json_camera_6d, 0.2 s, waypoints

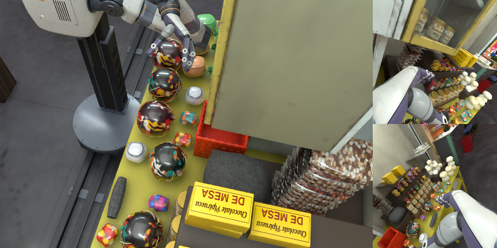R -634 -234 980, 88 24 41, -5 91 -42, 96, tips 15 -12 123, 21 106 124, 4 106 125, -13 107 122, -28 104 102. L -54 -194 1020, -42 90 -10, -89 -38 23, 96, tips 15 12 123, 21 -106 124, 4 -106 125, -13 -107 122, -28 -104 102. Base. Camera 1347, 4 -49 -87
{"right": {"position": [-0.634, -0.234, 0.980], "rotation": [0.477, -0.346, -0.808, -0.052, 0.906, -0.419], "gripper": 0.096, "thumb": [0.015, -0.012, 0.123], "index": [0.021, 0.106, 0.124], "middle": [0.004, 0.106, 0.125], "ring": [-0.013, 0.107, 0.122], "little": [-0.028, 0.104, 0.102]}, "left": {"position": [-0.054, -0.194, 1.020], "rotation": [-0.172, -0.185, -0.968, -0.893, -0.385, 0.232], "gripper": 0.096, "thumb": [0.015, 0.012, 0.123], "index": [0.021, -0.106, 0.124], "middle": [0.004, -0.106, 0.125], "ring": [-0.013, -0.107, 0.122], "little": [-0.028, -0.104, 0.102]}, "base": [0.000, 0.000, 0.000]}

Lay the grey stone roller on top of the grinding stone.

{"right": {"position": [-0.634, -0.234, 0.979], "rotation": [0.477, -0.346, -0.808, -0.052, 0.906, -0.419], "gripper": 0.096, "thumb": [0.015, -0.012, 0.123], "index": [0.021, 0.106, 0.124], "middle": [0.004, 0.106, 0.125], "ring": [-0.013, 0.107, 0.122], "little": [-0.028, 0.104, 0.102]}, "left": {"position": [-0.053, -0.189, 1.021], "rotation": [-0.159, -0.176, -0.971, -0.895, -0.389, 0.217], "gripper": 0.096, "thumb": [0.015, 0.012, 0.123], "index": [0.021, -0.106, 0.124], "middle": [0.004, -0.106, 0.125], "ring": [-0.013, -0.107, 0.122], "little": [-0.028, -0.104, 0.102]}, "base": [0.000, 0.000, 0.000]}
